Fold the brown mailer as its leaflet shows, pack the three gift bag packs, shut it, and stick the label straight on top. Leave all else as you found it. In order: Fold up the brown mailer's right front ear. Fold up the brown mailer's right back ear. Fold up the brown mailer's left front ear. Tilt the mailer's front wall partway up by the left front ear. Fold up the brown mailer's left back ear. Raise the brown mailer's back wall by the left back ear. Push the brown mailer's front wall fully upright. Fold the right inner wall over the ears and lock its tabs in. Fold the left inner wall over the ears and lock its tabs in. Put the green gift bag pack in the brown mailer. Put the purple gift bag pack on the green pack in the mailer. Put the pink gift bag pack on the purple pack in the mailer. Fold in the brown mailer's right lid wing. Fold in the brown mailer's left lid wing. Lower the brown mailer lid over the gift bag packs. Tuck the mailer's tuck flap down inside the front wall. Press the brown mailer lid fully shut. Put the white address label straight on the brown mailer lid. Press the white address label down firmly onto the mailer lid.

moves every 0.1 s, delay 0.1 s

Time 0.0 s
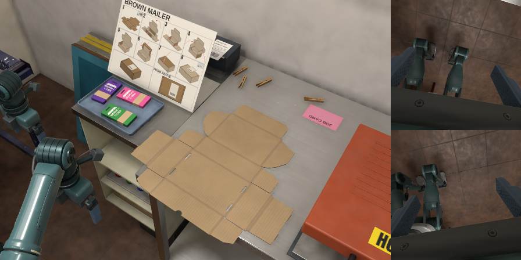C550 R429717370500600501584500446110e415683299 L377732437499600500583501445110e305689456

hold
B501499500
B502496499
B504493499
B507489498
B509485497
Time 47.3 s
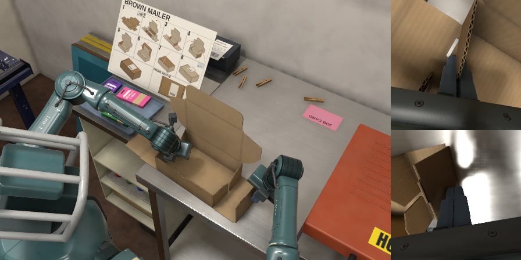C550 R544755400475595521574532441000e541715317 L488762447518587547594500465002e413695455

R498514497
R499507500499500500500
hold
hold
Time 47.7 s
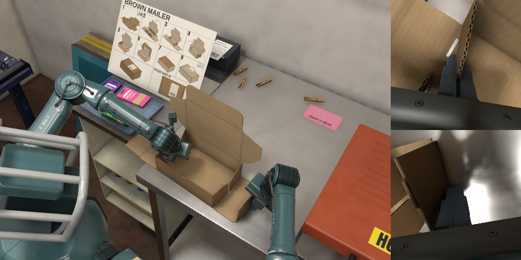C550 R544760398477595520574531440000e541717314 L488762447518587547594500465002e413695455

hold
hold
R494488506502499503506
R490475510504499506517
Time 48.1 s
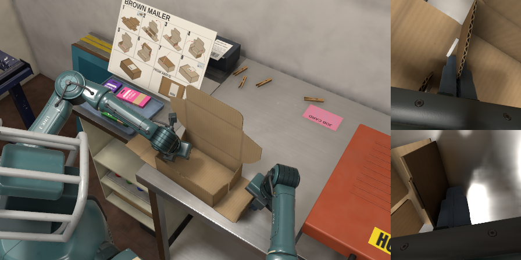C550 R544760398477595520574530440000e541717314 L488762447518587547594500465002e413695455

R485469514507500509500
R480473518509500512524
R476482522510500513500
R473492524509500511515e501502506
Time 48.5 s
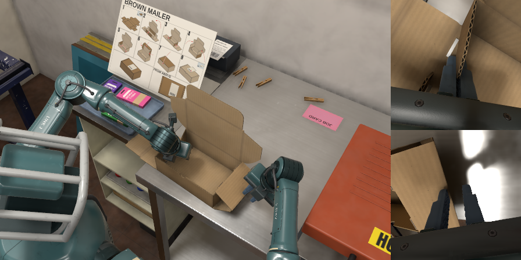C550 R538748402466590528570544444025e541716315 L488762447518586547593500464002e413695455

R474498524e500496509
R476501522499500498506e500494517
R480504520496501491500e499490520
R482505519495501486506
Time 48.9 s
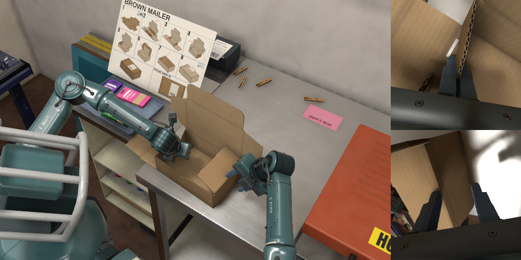C550 R528744410459584535565554447046e541715319 L488762447518586547593500464002e413695455

R490507514495501483500
R496507508495502482500
R500508505496502482500
R502509505497502482500
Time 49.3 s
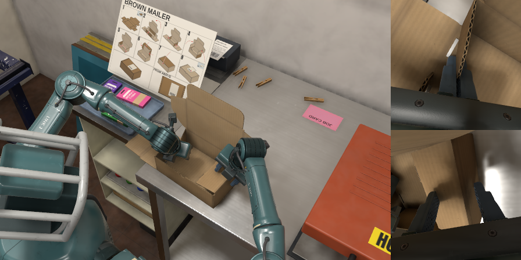C550 R522747416480594529574534443052e540709326 L488762447518586547593500464002e413695455

R504510504499502482500
R505512503501503483492
R506514502503503483500
R508515502505502483493
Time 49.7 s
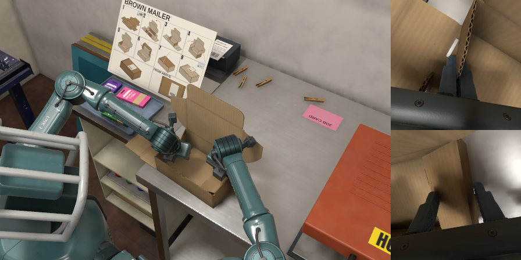C550 R523750417506596528578513439048e538706329 L488762447518586547593500464002e413695455

R509515502508501484493e500499494
R509514501509501486493
R507510500506501492493
R507508498502501497493
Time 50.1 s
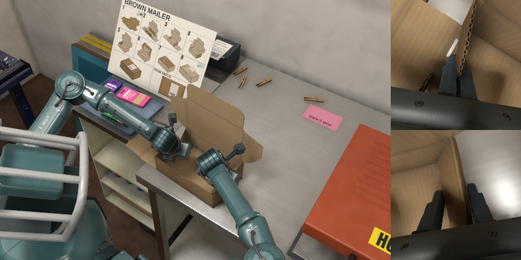C550 R526756418529588538578501438035e538705327 L488762447518586547593500464002e413695455

R508507496499500500493
R508507496498500500493
R507506497498501500493
R506505498499501500493
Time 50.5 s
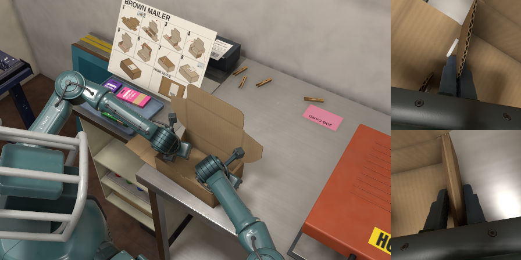C550 R527757417531586540579501438023e539707325 L488762447518586547594500465002e413695455

R505504498499501500493
hold
R505503499498501499494
hold
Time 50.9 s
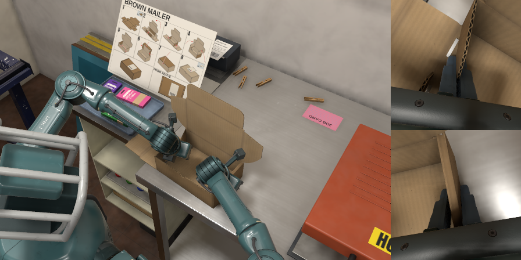C550 R527758417531586540578501438015e539707325 L488762447518586547593500465002e413695455

R504503500499500500495
hold
R503502500
hold
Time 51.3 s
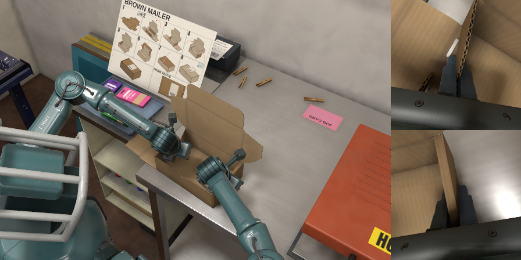C550 R528758416531586540578501437010e539707325 L488762447518586547593500464002e413695455

R503502500499500500497
R503502500499500500497
R502502501499500500497
R502502501499500500497
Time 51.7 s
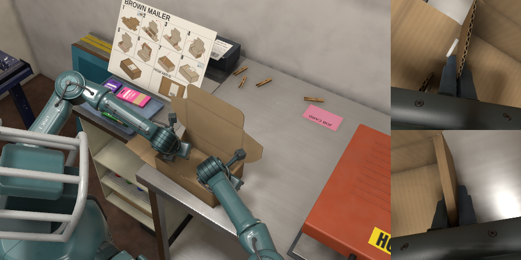C550 R528758416531586540578500438009e539707325 L488762447518586547593500464002e413695455

hold
hold
hold
R502502501500500500497
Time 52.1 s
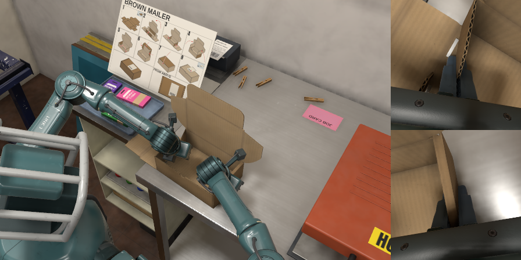C550 R528758416531586539578500438009e539707325 L488762447518586547593500464002e413695455

R502503501
R502507501499500500500
R502512500
R502516500499501499500
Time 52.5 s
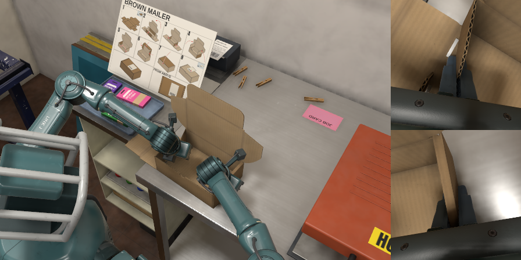C550 R528758416531586539578500438009e539707325 L488762447518586547593500464002e413695455

R503521500498501499507
R503525500
R503527500
hold
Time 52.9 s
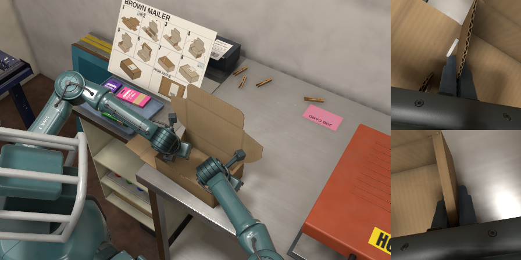C550 R528759416532586540578500437009e539708325 L488762447518586547593500464002e413695455

R503524500499500498507
R503524500499500498500
hold
hold
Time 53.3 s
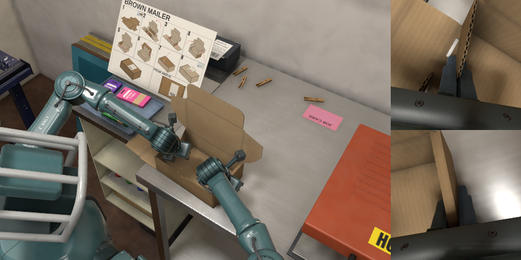C550 R528759416531587538578500437010e539708326 L488762447518586547594500465002e413695455

hold
R503524501
R503525501
hold
hold
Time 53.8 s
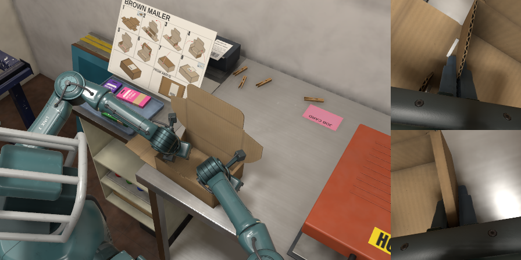C550 R528759416531587538578500437009e539708326 L488762447518586547594500465002e413695455

hold
hold
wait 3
R503524501500500498510
R503523501500500498506
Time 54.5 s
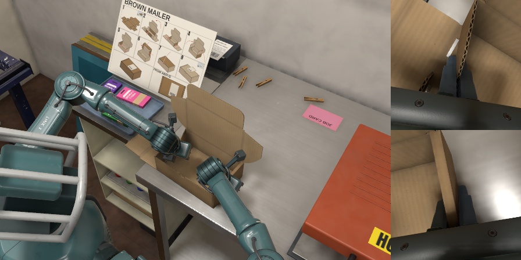C550 R528760416531587538578500437009e539708326 L488762447518586547594500465002e413695455

R503521501501500499500
R503520502502500498497
hold
R504519502501500497497
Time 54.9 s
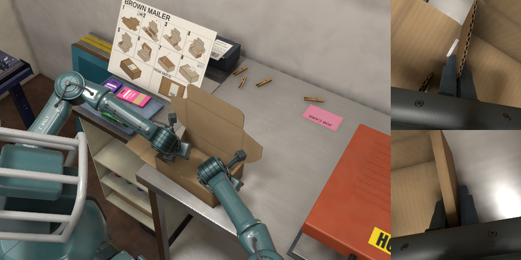C550 R528760416529588538578501438012e539708326 L488762447518586547594500465002e413695455

hold
hold
hold
hold
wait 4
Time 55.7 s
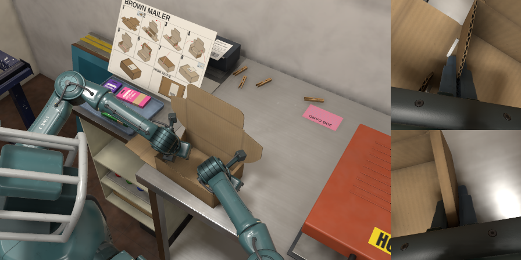C550 R528760416530588538578500437010e539708326 L488762447518586547594500465002e413695455

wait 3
R503520502
hold
R503520502501500497500
R504521502
hold
hold
R504522502500500496500
hold
R504523502500501496500
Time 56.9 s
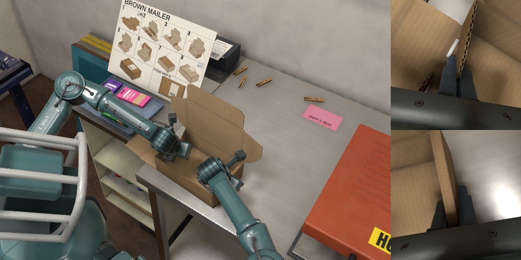C550 R528760416530588537578500437010e539708326 L488762447518586547594500465002e413695455

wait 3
R504516502
R503508502501501497509
R503501502502501498500
R503495503503500498496
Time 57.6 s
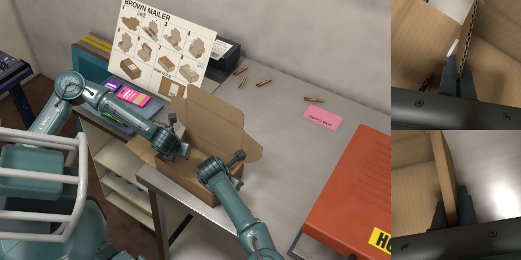C550 R528760416530588537578500438011e539708326 L488762447518586547594500465002e413695455

R504496502502500498493
R504498501501500498495
R503501500
R504502499500501499497
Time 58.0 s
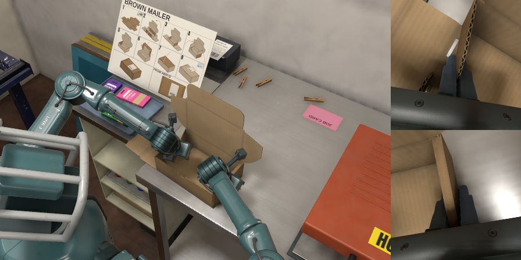C550 R528758416531587539578500438009e539708325 L488762447518586547593500464002e413695455

hold
R504502499500501500497
hold
R504502499500500499497
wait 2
R504506499
R504510499e500500499
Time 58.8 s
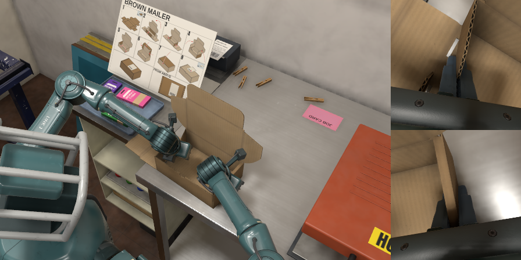C550 R528758416531587539578500438009e539708325 L488762447518586547593500464002e413695455

R504515499499501499500
R504519499499501499506
R504524498
R504526498497500499506
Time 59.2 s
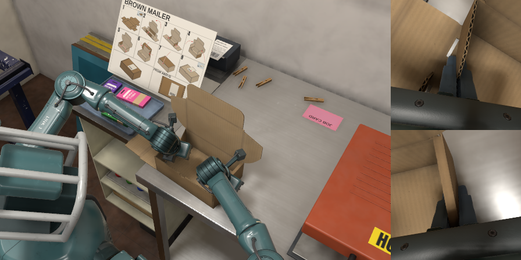C550 R528758416532586540578501437010e539707325 L488762447518586547594500465002e413695455

R504526498
hold
hold
R504526499498500498508
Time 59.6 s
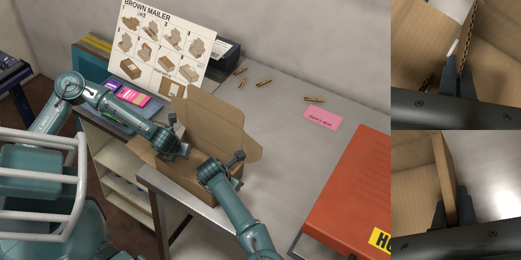C550 R528759416531586539578500437009e539708325 L488762447518586547594500465002e413695455

R504527499
hold
R505526499
hold
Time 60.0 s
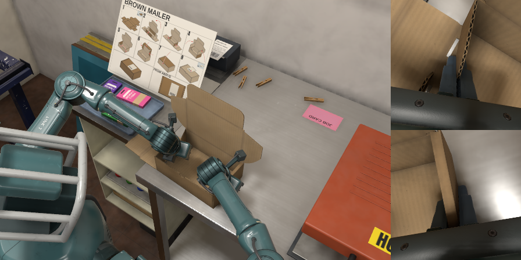C550 R528760416531587538578500437010e539708326 L488762447518586547594500465002e413695455

hold
hold
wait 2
R504524500500501498510
R504523501500500498506
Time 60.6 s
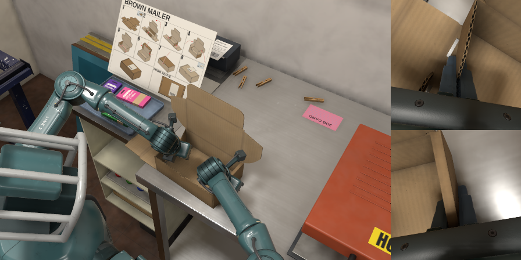C550 R528760416531587538578500438009e539708326 L488762447518586547594500465002e413695455

R503521501501500498500
R503520502
R503519502502501498497
hold
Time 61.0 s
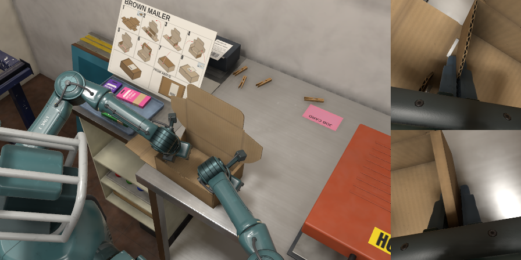C550 R528760416530588538578501438015e539708326 L488762447518586547594500465002e413695455

R503520502501501497497
hold
R503520502
R503520502501500498497
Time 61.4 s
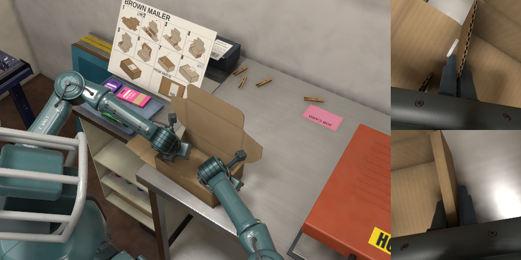C550 R528760416530588538578501437010e539708326 L488762447518586547594500465002e413695455

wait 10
R503520502
R503520502501500497500
R503521502
hold
R503522502500500496500
hold
R503522502500501496500
R504523501
hold
R504523501499501495500
hold
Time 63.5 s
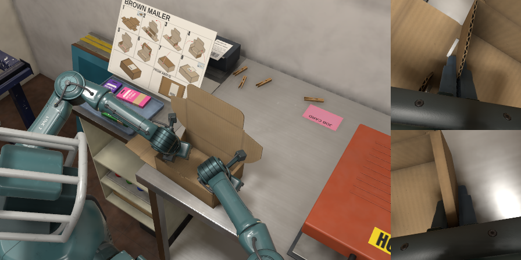C550 R528760416530588538578500437009e539708326 L488762447518586547594500465002e413695455

hold
hold
hold
R503516502501501497504
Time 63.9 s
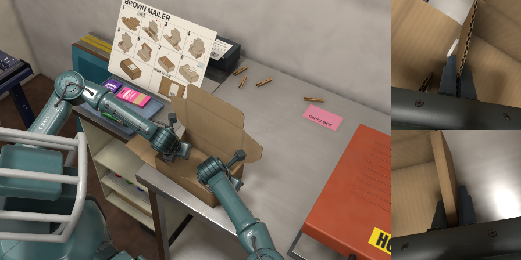C550 R528760416531588537578499438009e539708326 L488762447518586547594500465002e413695455

R503508502501501497510
R503501502502500498500
R503495502502500498493
R504495501502500499500
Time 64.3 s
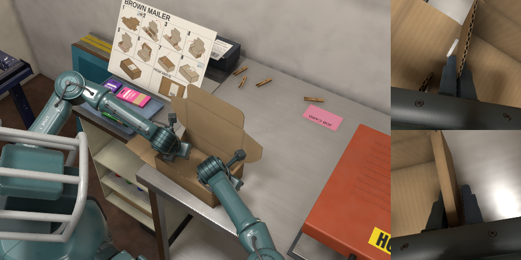C550 R528759416530588537578500438019e539708326 L488762447518586547594500465002e413695455

R504498500502500499494
R505501499501500499495
R506502498
hold
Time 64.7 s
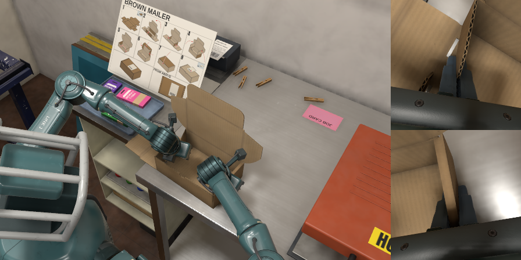C550 R528758416531587539578500438009e539708325 L488762447518586547593500464002e413695455

R506502498500501500497
R506502498500501500497
R506502498500500499497
R506502498500500499497
hold
R506503498
R506507498
R506511498499501499500
R506516498
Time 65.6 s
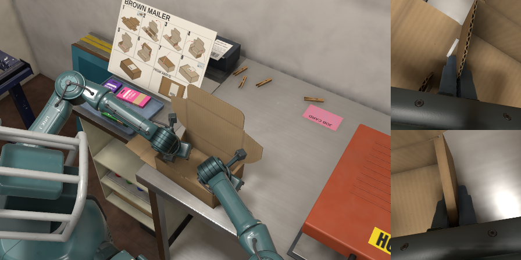C550 R528758416531586540578500438009e539708325 L488762447518586547593500464002e413695455

R505520498
R505524498498501499506
R505528498
R505526498
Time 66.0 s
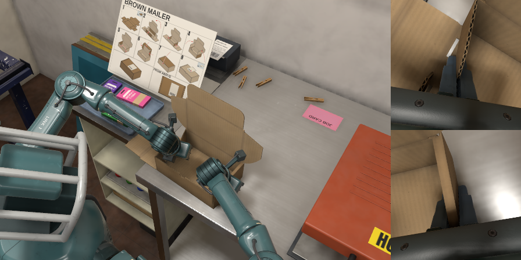C550 R528759416532586540578500437010e539708325 L488762447518586547594500465002e414695455

R505524498
hold
hold
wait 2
L500513501499501500518
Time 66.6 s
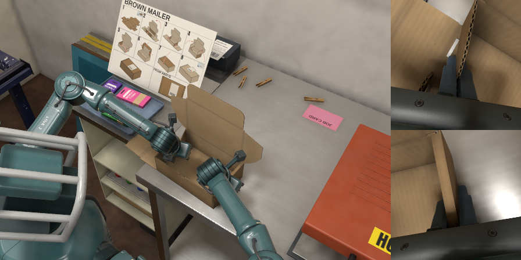C550 R528759416531587539578500437009e539708325 L488762447518586547594500465002e414695455

L501507503498502501500
L505502505497503500500
L507496506496504500500
L504484505492505503500
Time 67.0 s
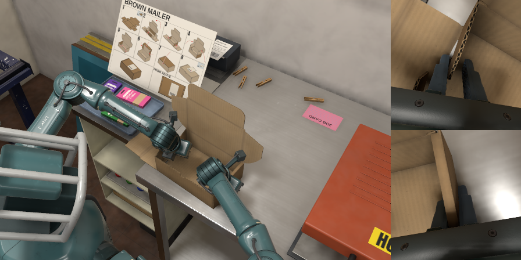C550 R528759416532587539578500437009e539709325 L488762448517589543592501462020e412696456

R505522499 L500474504489507505500
R504517499 L499470503487509507500
R503511500e500499501 L499470503487509507500
R502505501 L498470503486509507500
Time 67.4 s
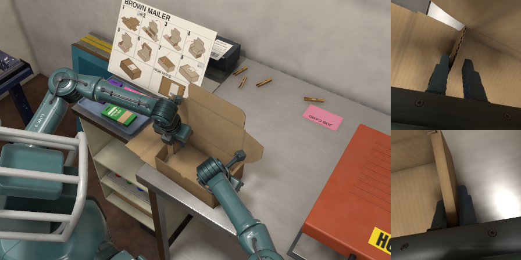C550 R528759416531587538578500437010e539708325 L487750449513596526588501452020e408695458

R502500502 L492472505487508507494
R507499498 L479482511489507507500e486498506
R512499492500500498500 L466493517492506506500e474500512
R515500488 L459500521494505505495e466504515
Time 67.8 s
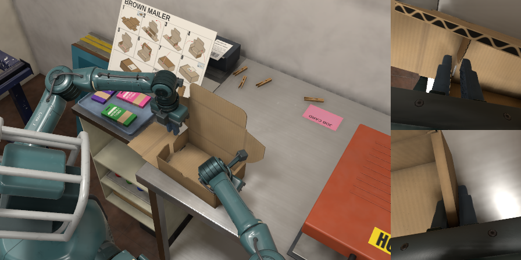C550 R530759415532587538578499437010e539707325 L481740453505600507582500442014e405695459

R514502488 L459506524495504504500
R509505493 L466514529496503503497
R503509497499500499512 L474521534
R502516499498501497500 L481527538499501501497
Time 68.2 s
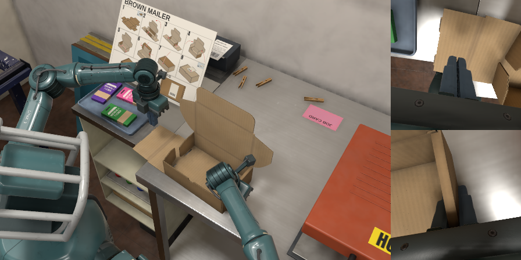C550 R535759411532587538578499437009e539709319 L464743464501600500578500438001e391698465

R502522499497501495500 L488527535
R501523499497501496500 L495518523
R500523500 L500508509
hold
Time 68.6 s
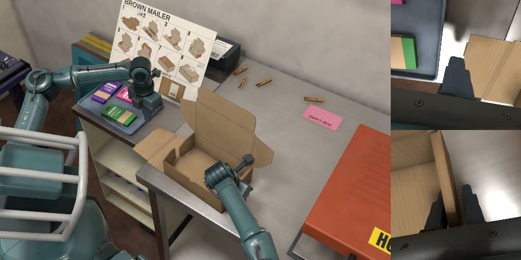C550 R535760411535587535577495437022e540709320 L460752476500600500578499437000e385705469

L501501501
hold
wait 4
L503502501
hold
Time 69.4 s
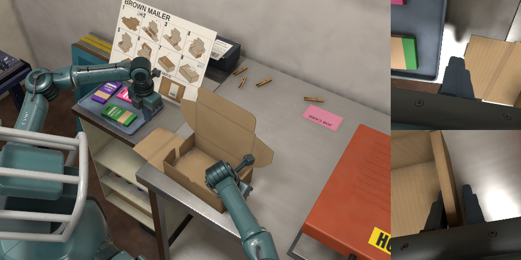C550 R535760411533588534577495437022e539709321 L460752476500600500578500437000e385705469

hold
hold
L501522501e499505502
L501540502e498512504
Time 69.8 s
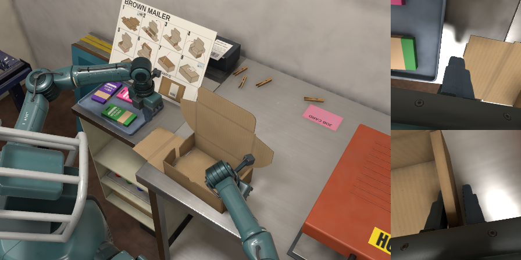C550 R535760411533588534577495437022e539709321 L460752476501600500578500437000e385705469

L501537502
L501520501
L501509501
hold
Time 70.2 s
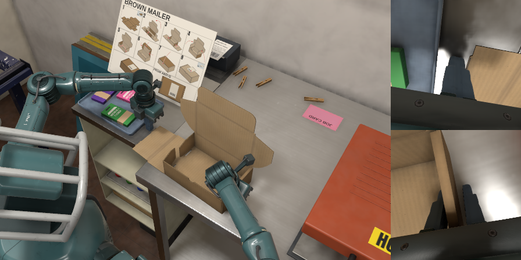C550 R535760411533588534577495437022e540709321 L460764476501600500578500437000e385709470

hold
R501520502 L507506498
R501519502 L513505495
L513503495500500500500
L508500497
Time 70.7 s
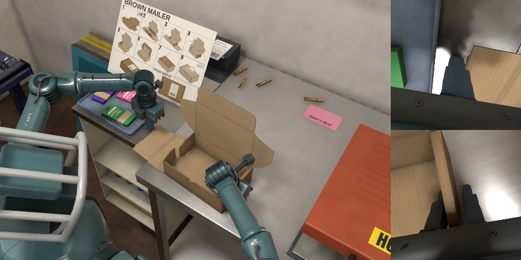C550 R535760411533588534577495437022e540709321 L461764475500600500578501437000e387709470

L508493497
L509484496
L510478494
L512478492498501497500
